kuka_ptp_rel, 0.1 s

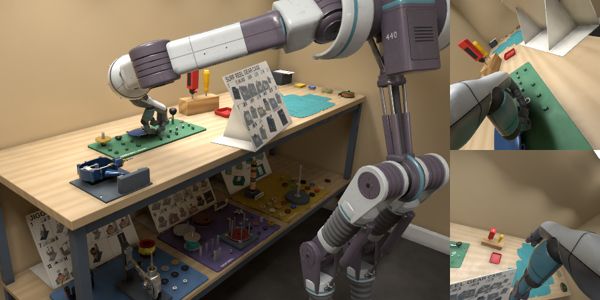R joints 119 21 -62 112 70 -114 81, 597 68 567, 0 0 -100, 100 0 0, 119, tips 21 -14 152, 30 130 154, 6 130 155. L joints 53 72 -49 83 -67 58 106, 614 529 19, 0 0 -100, -42 91 0, 0, tips 24 -46 133, 28 -68 135, 8 -54 89. Torso joints 500. Base. Camera -923 989 584, 83 -42 -37, -44 -90 3

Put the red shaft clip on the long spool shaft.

L: PTP_REL {A1 0.17, A2 0.27, A3 0.11, A4 0.34, A5 0.01, A6 0.20, A7 0.33}
L: SET_middle({middle_x 0.0, middle_y 0.0, middle_z -0.9})
